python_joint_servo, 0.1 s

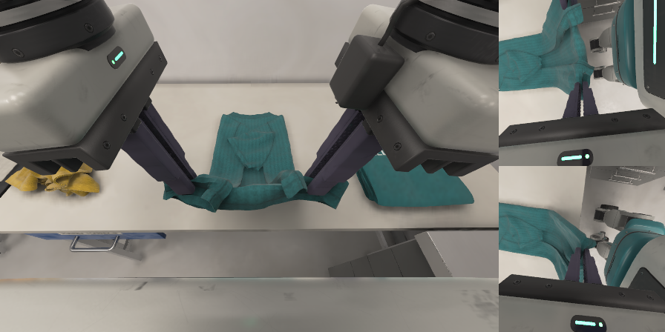R joints 104 35 -62 128 -59 102 11, 266 -91 1083, 0 14 -99, -100 0 0, 8. L joints 103 33 -61 127 120 -103 12, 266 87 1084, 0 -14 -99, -100 0 0, 6. Torso joints 331. Base. Head 0 54. Camera 143 0 1290, 58 0 -81, 0 -100 0
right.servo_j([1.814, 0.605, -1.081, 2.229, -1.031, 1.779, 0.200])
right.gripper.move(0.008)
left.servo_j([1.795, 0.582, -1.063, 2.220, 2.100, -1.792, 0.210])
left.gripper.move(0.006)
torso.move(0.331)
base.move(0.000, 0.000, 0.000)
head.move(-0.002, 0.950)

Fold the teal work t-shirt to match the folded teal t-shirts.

right.servo_j([1.813, 0.606, -1.081, 2.229, -1.032, 1.779, 0.199])
right.gripper.move(0.007)
left.servo_j([1.794, 0.582, -1.064, 2.219, 2.099, -1.792, 0.209])
left.gripper.move(0.007)
head.move(0.001, 0.950)
